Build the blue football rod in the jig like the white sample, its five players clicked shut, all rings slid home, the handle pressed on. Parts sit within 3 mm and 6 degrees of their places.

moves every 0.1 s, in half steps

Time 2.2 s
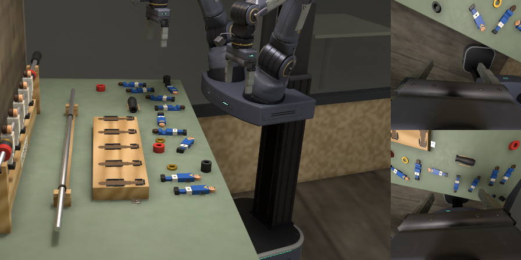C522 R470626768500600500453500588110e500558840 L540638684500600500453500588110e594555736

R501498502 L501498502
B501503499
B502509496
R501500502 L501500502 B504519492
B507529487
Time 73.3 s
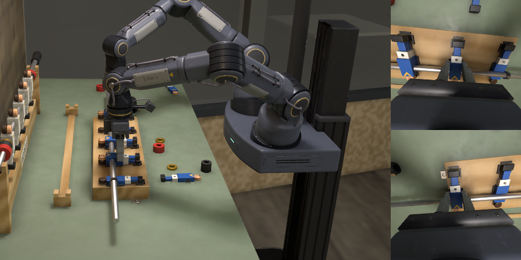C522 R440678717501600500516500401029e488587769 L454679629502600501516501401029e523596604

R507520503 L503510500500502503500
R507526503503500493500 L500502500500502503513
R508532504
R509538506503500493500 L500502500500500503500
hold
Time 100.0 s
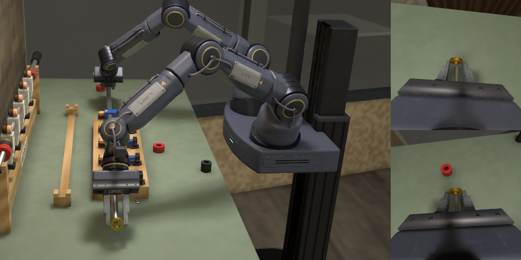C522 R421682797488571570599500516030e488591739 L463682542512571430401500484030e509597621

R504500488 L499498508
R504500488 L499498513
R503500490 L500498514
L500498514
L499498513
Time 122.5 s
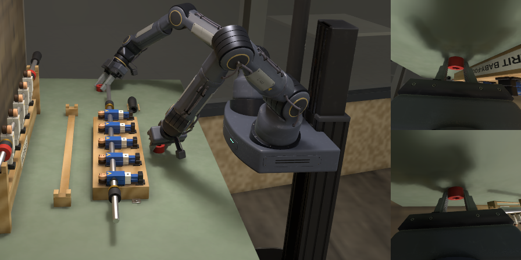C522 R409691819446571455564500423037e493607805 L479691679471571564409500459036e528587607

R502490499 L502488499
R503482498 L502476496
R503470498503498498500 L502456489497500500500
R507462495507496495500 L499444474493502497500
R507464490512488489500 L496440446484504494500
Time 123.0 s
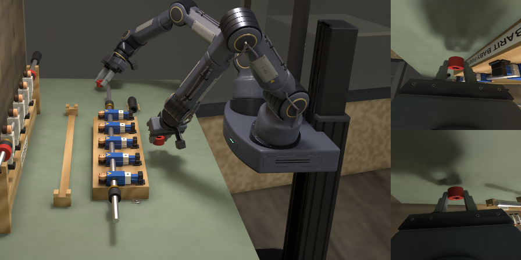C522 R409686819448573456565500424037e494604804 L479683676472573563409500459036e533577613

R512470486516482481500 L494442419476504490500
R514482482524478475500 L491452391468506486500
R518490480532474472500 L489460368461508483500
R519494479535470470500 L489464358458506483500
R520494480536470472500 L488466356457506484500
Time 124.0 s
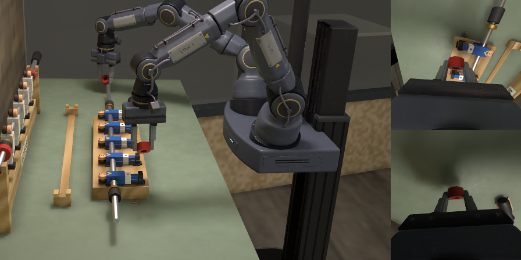C522 R417681810501600503594500467037e484598776 L472662605500600498404500471036e537564631

R514488485544470486500e491488415 L486504353454508486500
R512488486546470489500 L485512348454508486500
R511488487546470492500 L485516348455508488500
R510486486545470495500 L485516348453510489500
R510486486547470496500 L483518352453510489500e440564484
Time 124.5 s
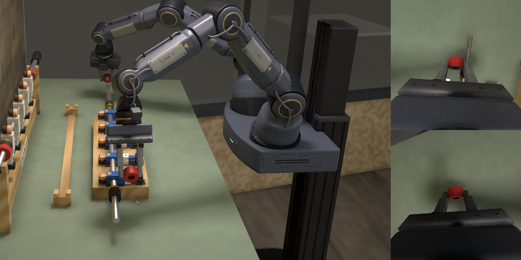C522 R420678806502590544600501495037e484593753 L468664566510590458402500478036e522575631

R507486485544472500500 L482520358454510491500
R506488484543472501500 L486526363455508493500
R507498485534478503500 L487540392464508494500
R505510487524484503500 L489554427474506494500
R504520488514492502500 L493562463483504497500
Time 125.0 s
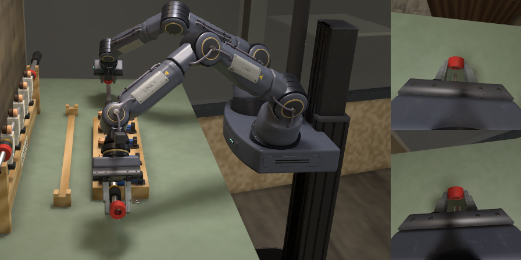C522 R421678802489572569599500515037e488595731 L464673538512572432401501483036e509593626

R505526489507496500500 L496562491
R504522492 L501546504497502500500
R504514495 L503528508
R503506498 L500512507
R503504500
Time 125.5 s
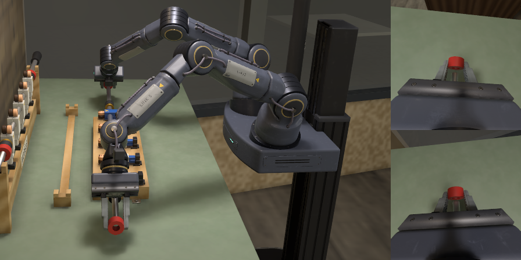C522 R421682800488570570599500517037e487599728 L463682538512570430401500484036e505600627

R501500502
hold
L504498502
hold
hold
R501500504 L501498502
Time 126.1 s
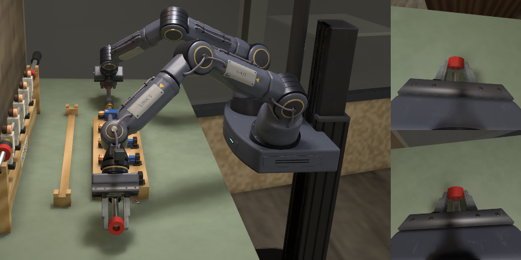C522 R421682800488571570599500517037e487599728 L463682538512570430401500484036e505600627

hold
hold
R503498500
hold
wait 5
R503500498 L502498506
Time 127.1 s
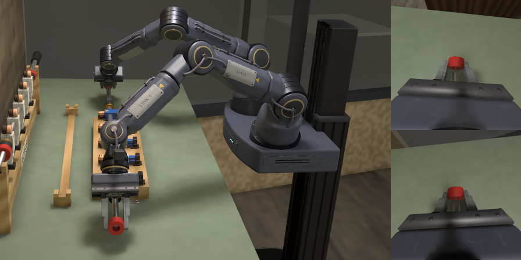C522 R421682801488571570599500516037e487599728 L463682538512570430401500484036e505600627

R503500493498502501500 L503496510
R503500490 L500496514
R505498489 L500496514
R505498489 L500498514
R503498490 L499498513
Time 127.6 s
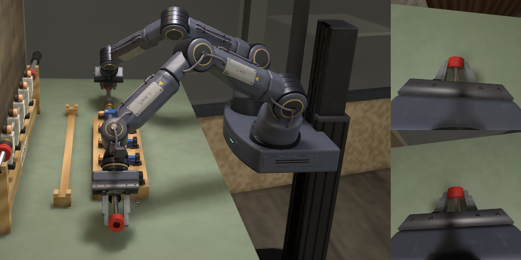C522 R421682798489571570599500516037e488599727 L463682541512570430401500484036e504599629

R503500493
L502498503
hold
R502498503
hold
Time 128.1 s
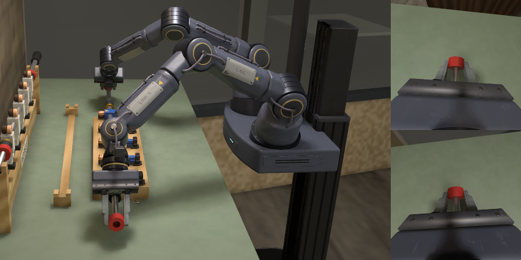C522 R422682797489571570599500516037e488599726 L463682542512570430401500484036e504599629

hold
hold
L502496503
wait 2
L501498502
hold
R504498492 L500498510
R505498477 L499498523
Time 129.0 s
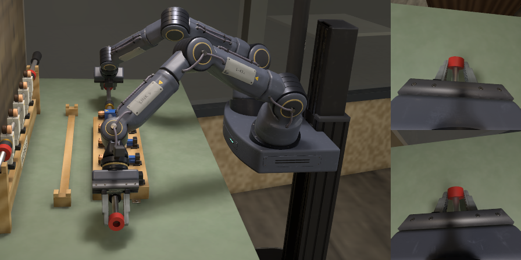C522 R422682797489571570599500516037e488599726 L463682543512570430401500484036e504598630

R509498454 L496496542
R513500429 L493498566
R516500415 L489498581
R517500407 L487498588
R517498410 L490498579
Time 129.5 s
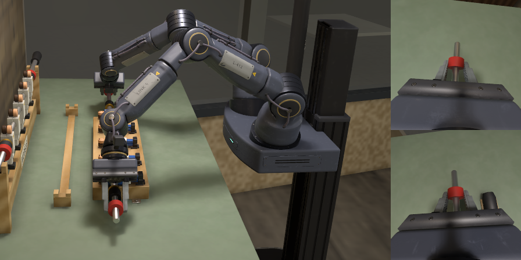C522 R424682781488571570599501516037e494599715 L461682557511570430401500484036e502594642

R517498407 L491498573
R515498408 L492498562
R517500407 L493498556
R516500412 L495498548
R514498419 L496498540e500498514
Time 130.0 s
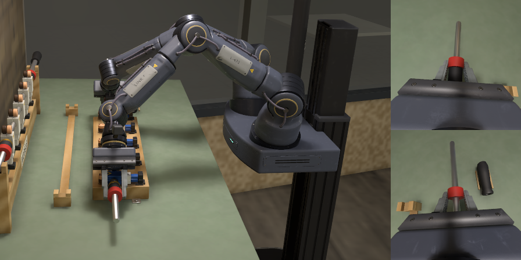C522 R428682755489571570599501516037e503600704 L458682575512570430401500484036e502592652

R513498432 L498498528
R513498442 L498498518
R511500450
R509500457
R505498469 L501498502501500502516
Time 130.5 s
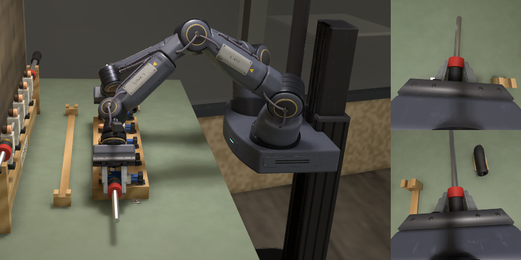C522 R431682737489571570599501516037e507603698 L457682579512570430401500484036e502592654

R504498485
R504500495
hold
R501498502500500500515
hold
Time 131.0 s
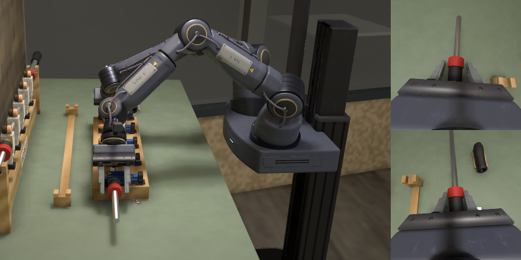C522 R432682735489571570599500516037e508603698 L457682580511571430401500484052e502591653

hold
hold
hold
hold
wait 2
R501488502 L501490502
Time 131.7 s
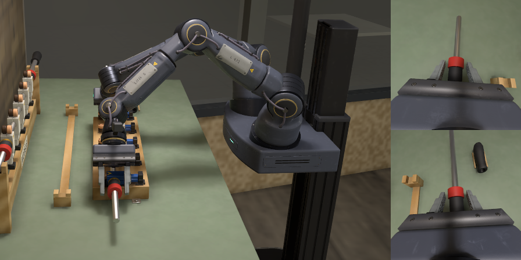C522 R432682735489571570599500516052e507603698 L457682579511571430401500484052e503591653

R501476502 L501482502
R503454500 L503470500
R504438502500500500504 L503460500503500500480
R503422505498500501500 L503446498511500502500
R506422513496500501500 L504438495522500504500
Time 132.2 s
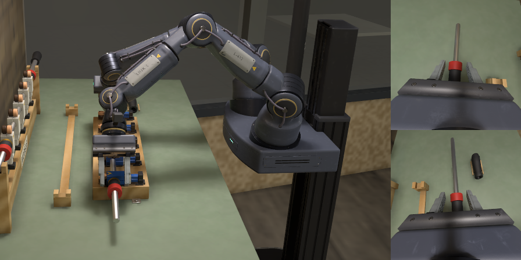C522 R432669735489571569599501516052e510595700 L457674579511573433401500484052e507585651

R512444531489500498500 L504438492531500505500
R519470550483500497500 L505436489539500507500
R526506575475500496500 L503452490543500506500
R533528594467500494500 L503470490545500507500
R537544607463500492500 L503498490545500507500
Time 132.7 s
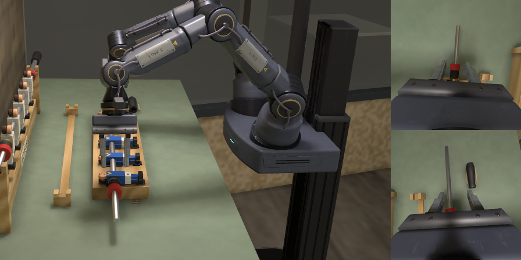C522 R437665751491583555599500516056e512579713 L458661576507593463401500484039e518577633

R538548608461500493500 L505518489546500509500
R539550603462500495500 L506536491542500507500
R536546592465500496500 L504542495535500507500
R530546580472500495500 L502542496525500504500
R521540557480500497500 L503532498515500504500
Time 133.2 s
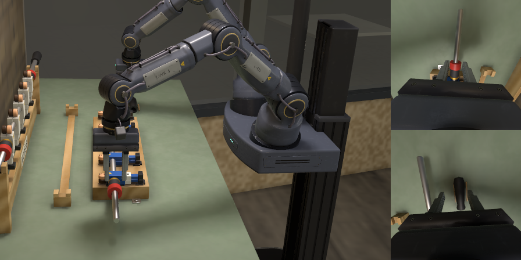C522 R446678776496597525599500516056e505570743 L458669574501600496401500484032e520585618

R512528531489500498500 L503522500508500501500
R508518514 L503512500
R502508503 L501504502
hold
hold
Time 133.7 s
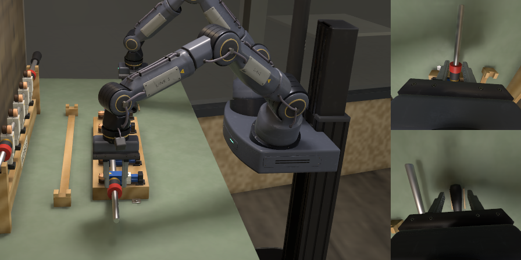C522 R447683780497598521599500516056e503571749 L458673574500600500401500484032e519587616

hold
R503506500 L503506500
R503516500 L501516502
R503528500 L500530500
R501534502498498501500 L500538500
R501532502 L502534499
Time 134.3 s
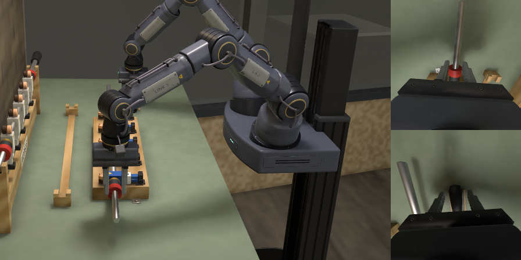C522 R448688780496598520599500516056e500573748 L458679573500600500401500484032e518590615

R501520502500500500460 L501522502
R503508500500500500460 L502510506
R500502500500500500460 L501502509
L500496507
hold
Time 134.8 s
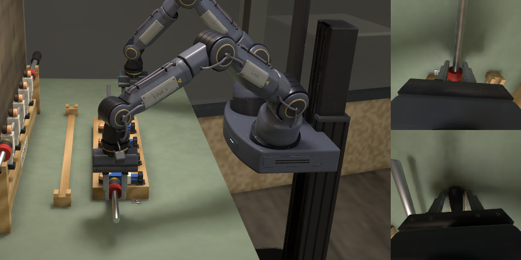C522 R447691780497598520599500516056e498575748 L458682574500600500401500484032e517591615

hold
L503498500500500500468
R503498500500500500460
R503498500500500500466
hold
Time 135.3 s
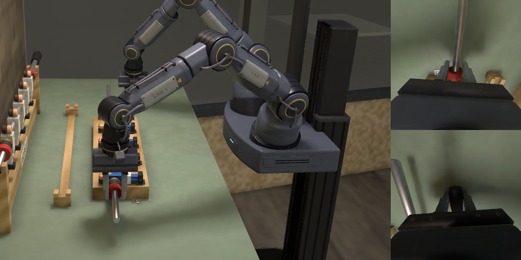C522 R447691780497598521599500516033e498575748 L458682574500600500401500484029e517591615

hold
hold
hold
hold
R501488502
R499474506
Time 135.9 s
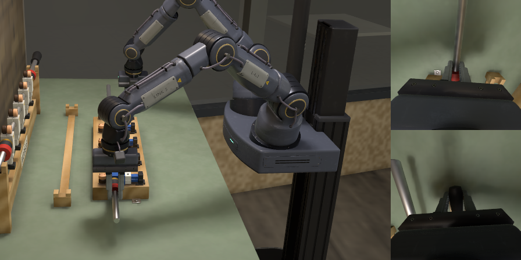C522 R447691780497598521599500516033e499575748 L458682574500600500401500484015e517591615

R490456517
R479442532498500501500
R463432556
R450432575
R436438592497500500500
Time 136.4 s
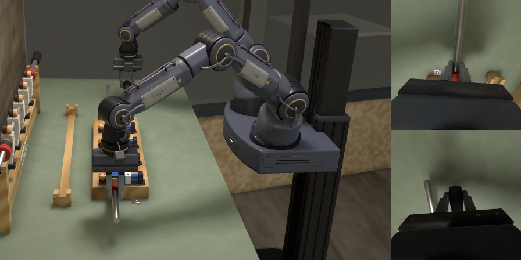C522 R440675791496598520599501516033e501572756 L458682574500600500401500484015e517591615

R427450601
R427470604
R431490596498500501500
R442514581
R459536553
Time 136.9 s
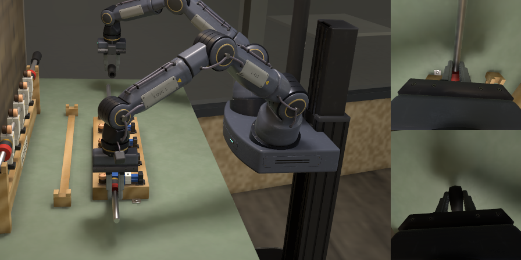C522 R422669815497598518599500516033e489587772 L458682574500600500401500484015e517591615

R476548522
R491552501
R499540491
R504522492
R504508495
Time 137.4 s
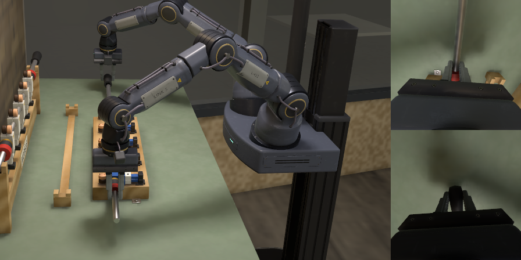C522 R418681818497598518599501516033e485594773 L458682574500600500401500484015e517591615

hold
hold
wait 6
R504498495499500498500
R503498490
R503498490
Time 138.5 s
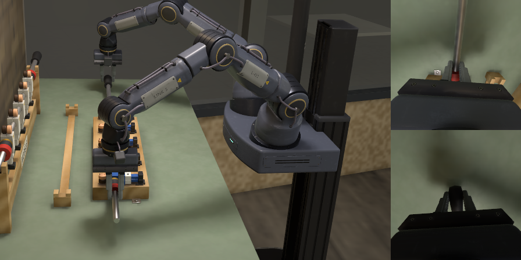C522 R418681817497598517599500516033e485594773 L458682574500600500401500484015e517591615

R504498492
R505498489
R505498487
R503498490
hold
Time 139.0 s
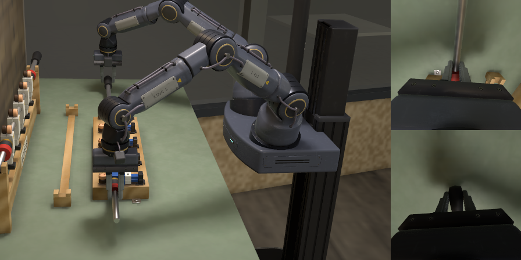C522 R419681814497598517599500516033e485593771 L458682574500600500401500484015e517591615

hold
R504498492
R504498482
R507498468
R509498457
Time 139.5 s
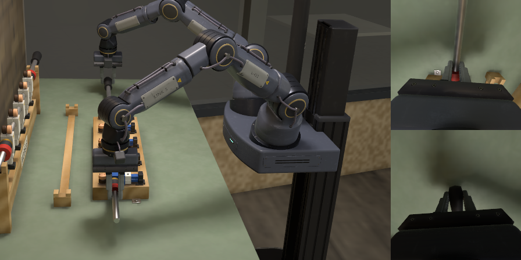C522 R419681809497598517599500516033e486592769 L458682574500600500401500484015e517591615

R511498453
R509498454
R509498464
R506498474 L501498502
R504498482 L499500506
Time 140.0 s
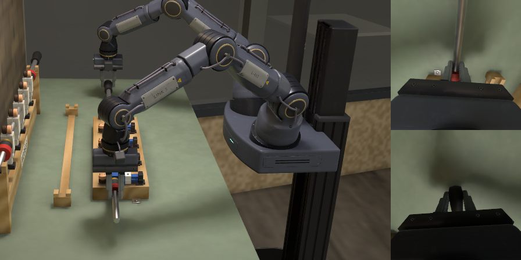C522 R421681799497598517599500516033e487588763 L458682574500600500401500484015e517591615

R503498483497500500500 L498500511
R502500482 L494500516501500502500
R501500477494498499500 L493500522503502500500
R502500472 L493500527506502501500
R501500467492496499500 L490500531
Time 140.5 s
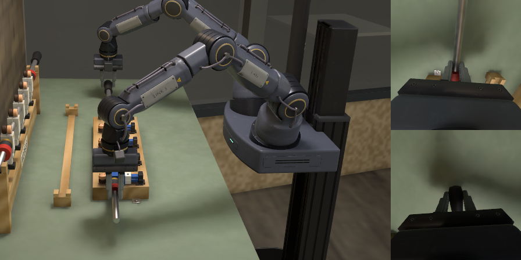C522 R421681799497598519599500516033e488587762 L458682574501600499401500484015e517591615

L490500534
R501500467
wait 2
R503498473492498499500 L493500525
R502498479494498499500 L496500518507502503500
R502498486 L498500511504500502500
R504498495496500501500 L501500504
R503498500497500500500 L503498500
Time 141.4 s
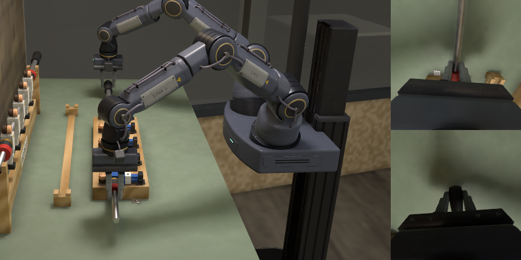C522 R421681799497598518599500516033e488587762 L458682574500600498401500484015e517590616

R503498505 L505498497503498500500
hold
L505498494
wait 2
R502498503 L503498498
R503498500500500500519 L503498500500500500519
hold
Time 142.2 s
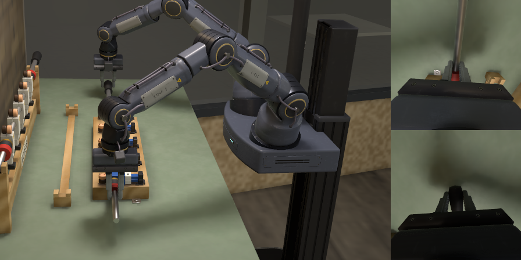C522 R421681799497598517599500516033e488587762 L458682574500600499401500484015e517591615

hold
hold
hold
hold
L501500502
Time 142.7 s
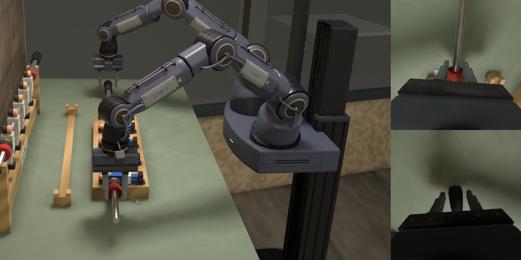C522 R421681799497598517599500516052e488587762 L458682574500600499401500484034e517591615

hold
hold
hold
R502488499 L503486500
R503472500 L503470500
R506450501 L506448501
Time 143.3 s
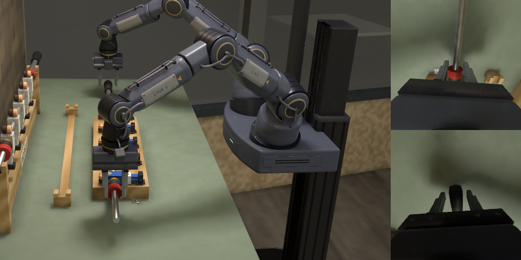C522 R421679799497598517599500516052e488586762 L458679574500600499401500484034e518590616

R511430502 L513430501
R531420505e535456494 L533418498
R553420509e548444495 L555418498
R571428511 L574428494
R578440513 L581442494
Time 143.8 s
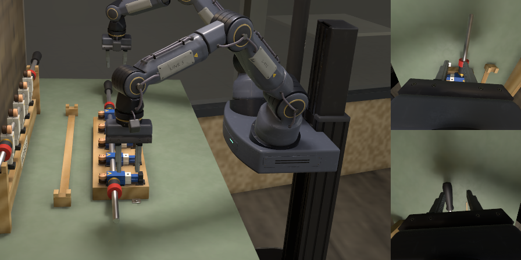C522 R429661800497598517599500516052e500572762 L466662574500600499401500484034e529576618

R565462512 L566462497
R543478509 L543478499
R521490505 L522490499
R507496500
hold
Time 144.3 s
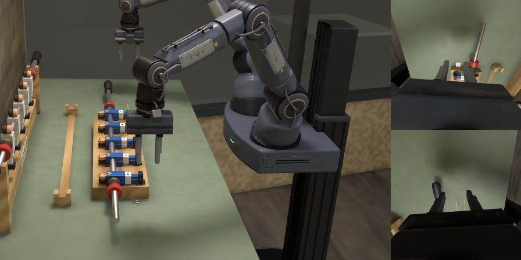C522 R441654802497598517599500516052e509565763 L478654573500600499401500484034e537570619

hold
hold
hold
hold
hold
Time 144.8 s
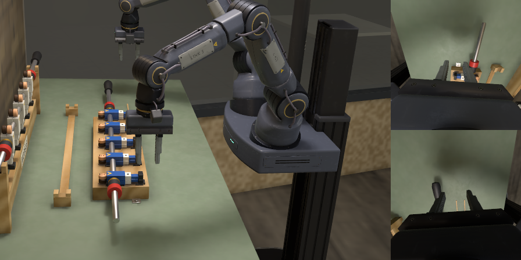C522 R441654802497598517599500516052e509565763 L478654573500600499401500484034e537570619

hold
hold
hold
hold
hold
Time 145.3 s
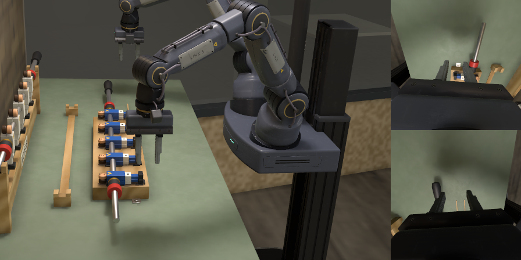C522 R441654802497598517599500516052e509565763 L478654573500600499401500484034e537570619

done
